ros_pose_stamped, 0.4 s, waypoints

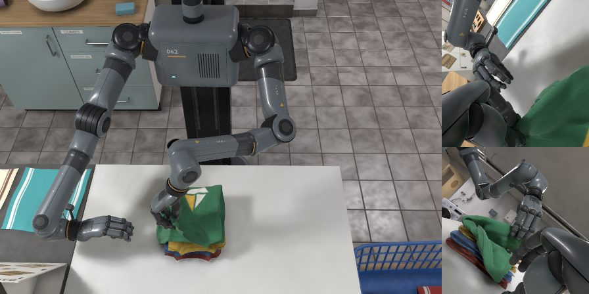R 619 -199 68, -3 70 -71, -3 71 70, 40, tips 17 19 124, 26 75 125, 6 75 125, -15 75 121. L 598 -40 134, 25 23 -94, -13 97 20, 0, tips 16 -37 124, 24 -51 125, 6 -52 126, -13 -48 121. Base. Camera 1189 177 1284, -60 -6 -80, -6 100 -3
right_pose: {position: {x: 0.6187, y: -0.1987, z: 0.0677}, orientation: {x: 0.021, y: -0.925, z: -0.380, w: 0.009}}
right_gripper: {position: 0.0395}
right_thumb: {thumb_x: 0.0165, thumb_y: 0.0189, thumb_z: 0.1237}
right_index: {index_x: 0.0261, index_y: 0.0747, index_z: 0.1249}
right_middle: {middle_x: 0.0056, middle_y: 0.0750, middle_z: 0.1250}
right_ring: {ring_x: -0.0151, ring_y: 0.0751, ring_z: 0.1207}
left_pose: {position: {x: 0.5976, y: -0.0401, z: 0.1342}, orientation: {x: -0.052, y: 0.984, z: 0.111, w: 0.131}}
left_gripper: {position: 0.0000}
left_thumb: {thumb_x: 0.0156, thumb_y: -0.0366, thumb_z: 0.1242}
left_index: {index_x: 0.0238, index_y: -0.0512, index_z: 0.1252}
left_middle: {middle_x: 0.0056, middle_y: -0.0518, middle_z: 0.1256}
left_ring: {ring_x: -0.0126, ring_y: -0.0478, ring_z: 0.1210}
base: {forward: 0.0000, left: 0.0000, turn_left: 0.000}

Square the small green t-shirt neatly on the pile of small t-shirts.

right_pose: {position: {x: 0.6188, y: -0.1989, z: 0.0676}, orientation: {x: 0.021, y: -0.925, z: -0.380, w: 0.009}}
right_gripper: {position: 0.0405}
right_thumb: {thumb_x: 0.0164, thumb_y: 0.0191, thumb_z: 0.1237}
right_index: {index_x: 0.0261, index_y: 0.0745, index_z: 0.1249}
right_middle: {middle_x: 0.0056, middle_y: 0.0757, middle_z: 0.1242}
right_ring: {ring_x: -0.0155, ring_y: 0.0751, ring_z: 0.1207}
left_pose: {position: {x: 0.5713, y: -0.0148, z: 0.1613}, orientation: {x: -0.082, y: 0.965, z: -0.027, w: 0.248}}
left_thumb: {thumb_x: 0.0227, thumb_y: -0.0775, thumb_z: 0.1031}
left_index: {index_x: 0.0218, index_y: -0.0261, index_z: 0.1121}
left_middle: {middle_x: 0.0056, middle_y: -0.0383, middle_z: 0.1179}
left_ring: {ring_x: -0.0131, ring_y: -0.0482, ring_z: 0.1209}
base: {forward: 0.0001, left: 0.0000, turn_left: 0.000}
